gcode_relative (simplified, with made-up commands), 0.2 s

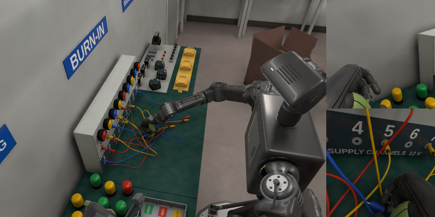R 563 -234 0, 9 32 -94, 85 -52 -10, 7, tips 18 31 106, 18 63 108, 6 43 74, -10 41 66, -21 39 59. L 563 303 238, 23 -51 -83, -95 8 -31, 10, tips 18 -30 106, 18 -65 108, 6 -44 74, -10 -40 67, -21 -39 59. Base. Camera 294 647 1030, 15 -73 -67, -98 -20 1

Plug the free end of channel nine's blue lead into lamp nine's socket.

T1 G91 G1 X0.0 Y0.0 Z0.0 A0.0 B0.0 C0.0 S7.8
T2 G91 G1 X0.0 Y0.0 Z0.0 A0.0 B0.0 C0.0 S9.8
